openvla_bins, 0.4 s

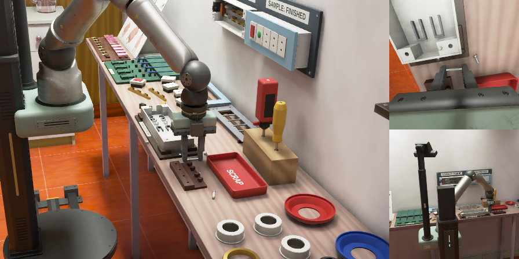R -6 71 1344, -3 92 40, 97 -6 22, 31. Base. Camera 619, 3 -92 -40

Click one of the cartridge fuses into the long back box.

128 104 122 128 134 131 44 128 128 128
